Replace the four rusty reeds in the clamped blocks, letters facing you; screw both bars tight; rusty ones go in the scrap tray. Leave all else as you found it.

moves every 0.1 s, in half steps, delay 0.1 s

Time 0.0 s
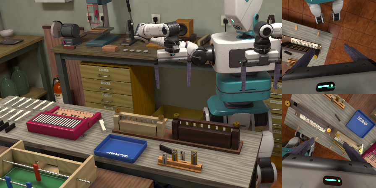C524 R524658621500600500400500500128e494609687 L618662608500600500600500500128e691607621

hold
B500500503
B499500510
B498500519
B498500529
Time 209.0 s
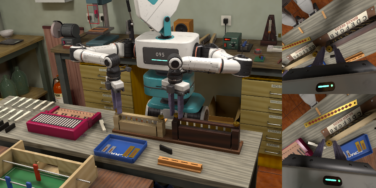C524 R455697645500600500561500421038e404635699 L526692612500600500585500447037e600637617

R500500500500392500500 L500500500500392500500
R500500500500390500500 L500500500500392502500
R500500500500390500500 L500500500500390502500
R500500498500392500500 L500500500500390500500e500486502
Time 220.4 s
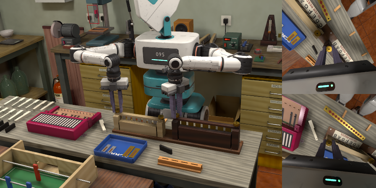C524 R454697644500600500594500466025e404635699 L526692612500600500591500542024e600636617

R500500500500608500500 L500500500498610500500
R500500500500610500500 L500500500498608499500e502504500
R500500500500610500500 L500500500498608499500
R500500500500608500500e499486504 L500500500500610500500
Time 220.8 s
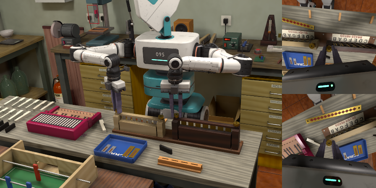C524 R454697644500600500538500408025e404634699 L526692612500600500592500461024e600637617

R500500500500608500500 L500500500500610498500
R500500500500608500500 L500500500500608498500
R500500500500602500513 L500500500500600498514
R500500500500566500500 L500500500500564498500e500496500
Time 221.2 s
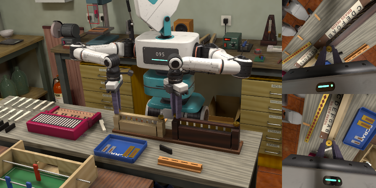C524 R454697644500600500460500408025e404632700 L526692612500600500535500406024e600639616

R500500500500518500500 L500500500500518500500
R500500500500460500500 L500500500500460500500
R500500500500412500500 L500500500500414498500
R500500500500394500500 L500500500500394498500
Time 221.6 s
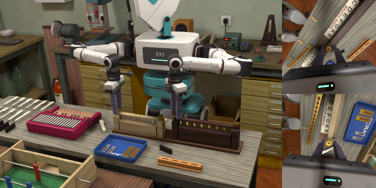C524 R454697644500600500482500402038e404633700 L526692612500600500556500417038e600638616

R500500500500392500500e498506500 L500500500500390500500
R500500500500390500500 L500500500500392502500
R500500500500390500500 L500500500500392500500
R500500500500390500500 L500500500500390500500e500486502
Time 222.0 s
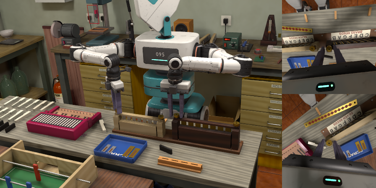C524 R454697644500600500561500420038e404635699 L526692612500600500599500485038e600637616

R500500500500392500500 L500500500500390502500
R502500500500392498500 L500500500500392502500
R500500500500390500500e500502500 L500500500500392500500
R498500500500390500500 L500500500500390500500
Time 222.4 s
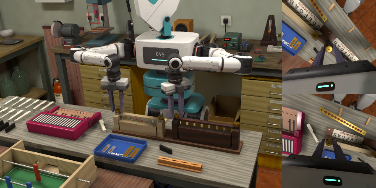C524 R454697644500600500600500492038e404636699 L526692612500600500577500563038e600635617

R500500500500392500500 L500500500500390502500
R500500500500392500500 L500500500500392502500e505488503
R500502500500390500500 L500500500500392500500
R500500500500390498500 L500500500500390500500
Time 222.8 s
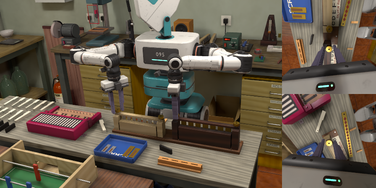C524 R454697644500600500573500568038e404638699 L526692612500600500505500600038e600633617

R500500500500392498500 L500500500500390502500
R500500500500392500500 L500500500500392502500
R500500500500392502500e501500498 L500500500500392500500e503484503
R500500500500390500500 L500500500500390500500
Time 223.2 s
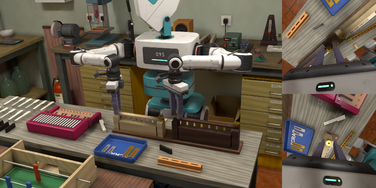C524 R454697644500600500499500600038e403639699 L526692612500600500429500571038e601631618

R500500500500390500500 L500500500500390500500
R500500500500392500500 L500500500500392502500
R500500500500392500500 L500500500500392502500
R500500500500390500500 L500500500500392500500e503486503
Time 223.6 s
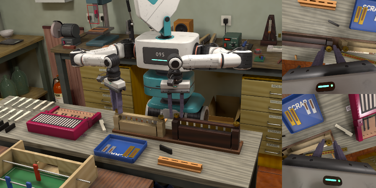C524 R454697644500600500425500566038e403641699 L526692612500600500400500495038e601630618

R500500500500390500500 L500500500500392500500
R500500500500392500500e500498500 L500500500500390500500
R500500500500392500462 L500500500500390500462
R500500500500392500500 L500500500500392502500
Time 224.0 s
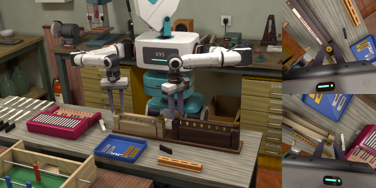C524 R454697644500600500401500489038e403641699 L526692612500600500437500423038e601627619

R500500500500398502500 L500500500500398502500
R500500500500436502500 L500500500502436500500
R500500500500478500500
L500500500500498500500
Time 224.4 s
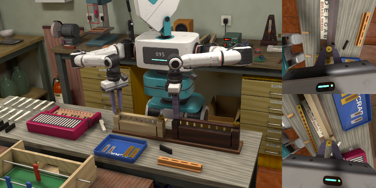C524 R454697644500600500418500443024e404642698 L526692612500600500480500402024e601626619

hold
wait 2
R500500500500546500500 L500500500500546500500e498498500
R500500500500592500500 L500500500500592500500
R500500500500608500500 L500500500500608500500
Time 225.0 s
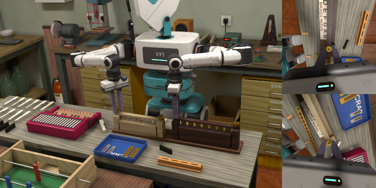C524 R454697644500600500406500465024e404642698 L526692612500600500457500410024e601626619

R500500500500608500500e497490505 L500500500500608500500
R500500500500608500500 L500500500500608498500
R500500500500610500500 L500500500500608498500
R500500500500610500500 L500500500500608500500e498504499
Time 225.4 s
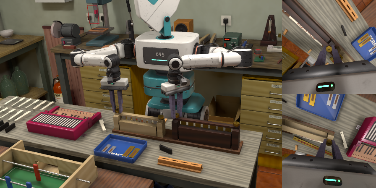C524 R454697644500600500411500545024e404641699 L526692612500600500405500470024e601629618

R500500500500608500500 L500500500500610500500
R500500500500608500500 L500500500500610500500
R500500500500608500500 L500500500500608500500
R500500500500610500500 L500500500498608500500
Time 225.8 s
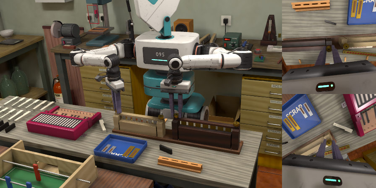C524 R455697644500600500473500596024e403640699 L526693612500600500414500551024e601631618

R500500500500610502500e499490502 L500500500498608500500
R500500500500608502500 L500500500500608498500
R498500500500608500500 L500500500500610498500e498502499
R500500500500608500500 L500500500498610500500
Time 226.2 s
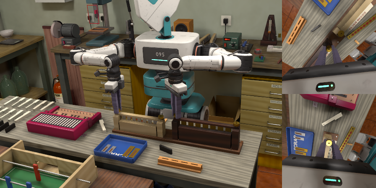C524 R455697644500600500553500585024e403638699 L526693612500600500479500598024e601633617

R500500500500610500500 L500500500498608500500
R500500500500610500500 L500500500500608500500
R500500502500608500500e500488502 L500500500498608499500
R500500502500608500500 L500500500498608499500
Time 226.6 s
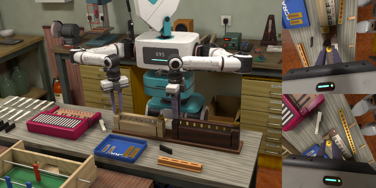C524 R454697644500600500599500517024e403637699 L526693612500600500558500581024e600635617

R500500502500608500500 L500500500500610500500e500502500
R500500502500608500500 L500500500500610500500
R500500502500608500500 L500500500500608500500
R500500502500610500500 L500500500500608500500
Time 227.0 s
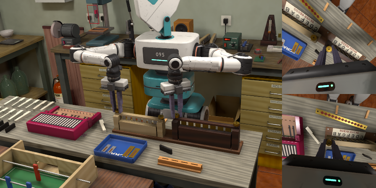C524 R454697644500600500579500439024e404635699 L526693612500600500599500512024e600636617

R500500502500610500500e500488502 L500500500500608498500
R500500502500608500500 L500500500498608499500
R500500502500608500500 L500500500498608499500
R500500500500608500500 L500500500500610498500e502502500
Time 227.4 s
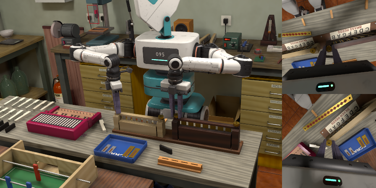C524 R454697644500600500508500400024e404633700 L526693612500600500576500435024e600638616

R500500500500602500514 L500500500500602498514
R500500500500566500500 L500500500498564499500
R500500500500518500500 L500500500498518500500
R500500500500460500500 L500500500500460500500
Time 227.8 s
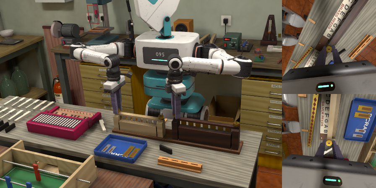C524 R454697644500600500451500413038e404632700 L526693612500600500526500403038e600639616

R500500500500412500500e500502500 L500500500500414500500
R500500500500394500500 L500500500500394500500
R500500500500392500500 L500500500500390500500e502488501
R500500500500390500500 L500500500500390500500
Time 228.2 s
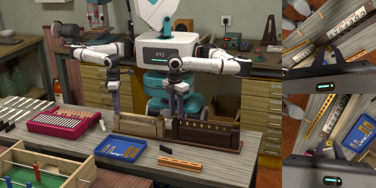C524 R454697644500600500513500401038e404634700 L526693612500600500579500438038e600637616

R500500500500390500500 L500500500500392502500
R500500500500392500500 L500500500500392502500
R500500500500392500500 L502500500502390501500
R500500500500390500500 L500500500502390500500e502490501
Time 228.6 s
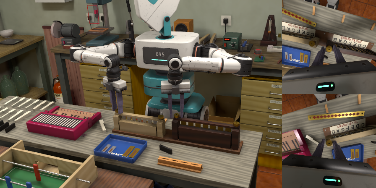C524 R454697645500600500582500443038e404636699 L526693612500600500599500516038e600636617

R500500500500390500500 L500500500500392500500
R500500500500392500500 L498498500500392500500
R500500500500392500500e500502500 L500500500500390502500
R500500500500390500500 L500500500500390502500e503486503
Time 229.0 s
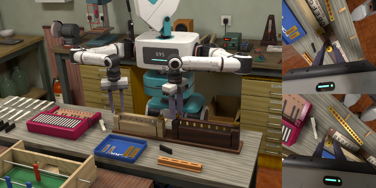C524 R454697645500600500598500522038e403637699 L526693612500600500554500584038e600635617

R500500500500390500500 L500500500500392500500
R500500500502392500500 L500500500500392500500
R500500500502392500500 L500500500500390500500
R502500500500390500500 L502500500500390500500
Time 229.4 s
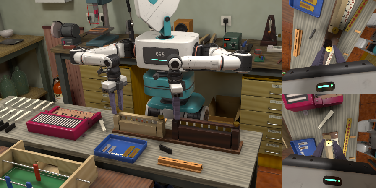C524 R454697644500600500549500587038e404639699 L526693612500600500474500597038e600632617

R500502500500390500500 L500500502500392502500
R500500500500392500500 L500500502500392502500e501486504
R500500500500392498500e499500502 L500500500500392500500
R500500500500390500500 L500500498500390500500
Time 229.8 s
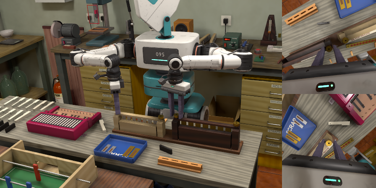C524 R455697644500600500468500595038e403640699 L526693612500600500411500546038e601630618

R500500500500390500500 L500500500500390500500
R500500500500392500500 L500500500500392500500
R500500500500392500500 L498500500500392500500
R500500500500390500500 L500500500500390500500
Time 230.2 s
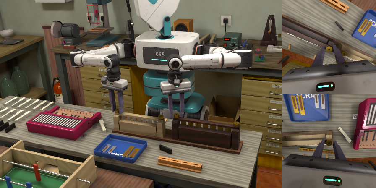C524 R454697644500600500408500540038e403642699 L526693612500600500406500465038e601629618

R500500500500390500462 L502500500500390500462e503482505
R500500500500392500500 L500500500500392502500
R500500500500400500500e500498500 L498500500500400502500
R500500498500438500500 L500500500500438500500
